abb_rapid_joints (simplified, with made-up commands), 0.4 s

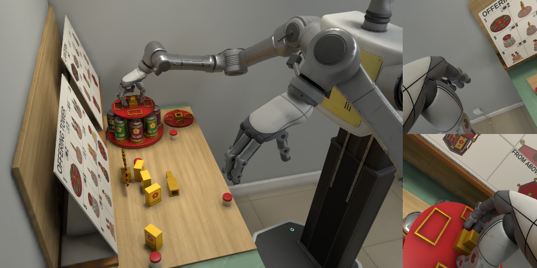R joints 7 52 5 93 44 -67 13, 582 -628 174, 0 0 -100, 98 -19 0, 46, tips 13 19 134, 26 82 135, 7 82 135, -11 44 71. L joints 61 62 -27 133 68 -108 69, 572 238 515, 0 0 -100, -100 0 0, 104, tips 9 10 133, 25 -112 135, 7 -113 135, -11 -113 131. Torso joints 817. Base. Camera 907 649 948, -37 -72 -59, -90 43 4
T_ROB_R: MoveAbsJ [7.2,52.0,5.1,93.0,44.2,-66.6,13.0], v10, fine, tool0;
T_ROB_R: g_MoveTo 46.4;
T_ROB_R: Set_thumb [13.4,19.3,134.0];
T_ROB_R: Set_index [25.8,81.9,135.4];
T_ROB_R: Set_middle [6.5,81.9,135.0];
T_ROB_R: Set_ring [-10.6,43.7,71.1];
T_ROB_L: MoveAbsJ [61.4,62.1,-26.8,132.8,68.0,-107.6,68.5], v10, fine, tool0;
T_ROB_L: g_MoveTo 103.7;
T_ROB_L: Set_thumb [8.8,9.9,133.1];
T_ROB_L: Set_index [24.9,-112.5,134.8];
T_ROB_L: Set_middle [6.5,-112.6,135.3];
T_ROB_L: Set_ring [-11.4,-113.2,131.3];
Set_torso [816.6];
Set_base [0.0,0.0,0.0];

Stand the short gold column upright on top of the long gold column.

T_ROB_R: MoveAbsJ [7.3,53.5,6.7,96.9,45.8,-70.1,15.4], v80, fine, tool0;
T_ROB_R: Set_middle [6.5,82.0,135.0];
T_ROB_R: Set_ring [-10.6,43.2,70.5];
